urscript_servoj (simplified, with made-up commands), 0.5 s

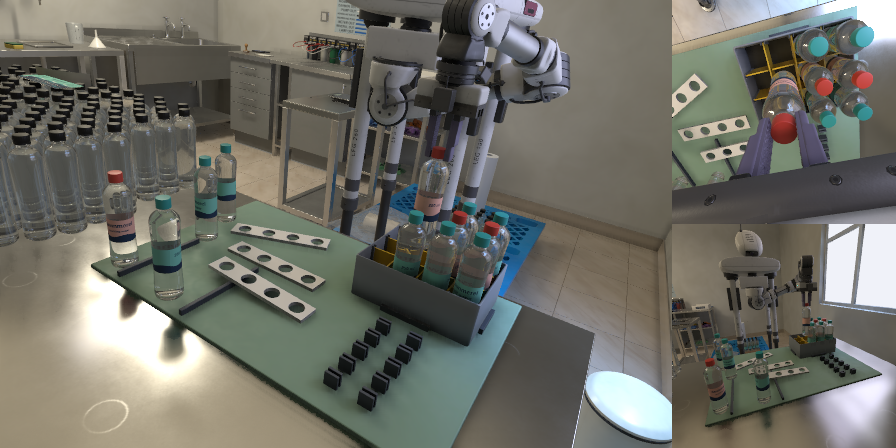R joints -101 107 67 114 -115 -103 -19, 544 257 308, 0 0 -100, -1 100 0, 25. Torso joints 617. Base. Camera 1297 517 513, -77 -47 -43, -56 82 11
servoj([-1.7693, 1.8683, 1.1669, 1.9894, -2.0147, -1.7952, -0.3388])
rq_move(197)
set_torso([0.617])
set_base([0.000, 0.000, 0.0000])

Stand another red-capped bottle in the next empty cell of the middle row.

servoj([-1.7674, 1.8583, 1.1806, 1.9842, -1.9958, -1.7902, -0.3282])
rq_move(254)
set_base([0.000, 0.000, -0.0003])
